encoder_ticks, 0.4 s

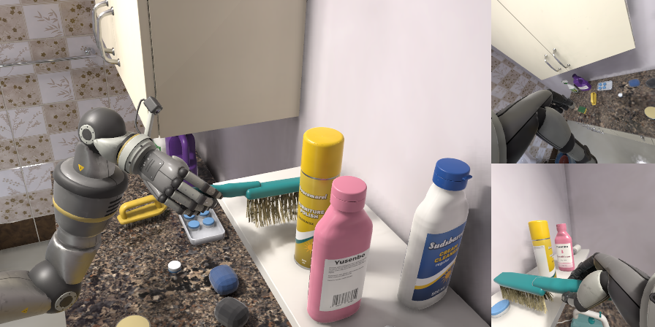R joints 60 15 18 103 -72 -97 67, 445 -557 1439, 42 -67 -61, -71 -66 24, 16, tips 12 26 104, 17 54 105, 3 55 105, -10 46 102, -23 49 91. L joints 135 18 -82 88 98 -101 71, 432 -20 1550, 0 0 -100, -100 0 0, 81, tips 13 10 103, 18 -89 104, 3 -89 105, -11 -90 102, -24 -88 86. Torso joints 384. Camera -138 -871 1877, 79 35 -50, 41 -91 1
2731,2218,2251,3216,1230,942,2814,16,12,26,104,17,54,105,3,55,105,-10,46,102,-23,49,91,3589,2250,1120,3047,3162,896,2861,81,13,10,103,18,-89,104,3,-89,105,-11,-90,102,-24,-88,86,384

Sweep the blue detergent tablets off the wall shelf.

2722,2210,2250,3176,1226,953,2847,1,15,53,92,16,37,98,3,46,101,-10,47,101,-23,50,91,3589,2251,1120,3048,3162,896,2861,81,13,10,103,18,-89,104,3,-89,105,-11,-90,102,-24,-88,86,384
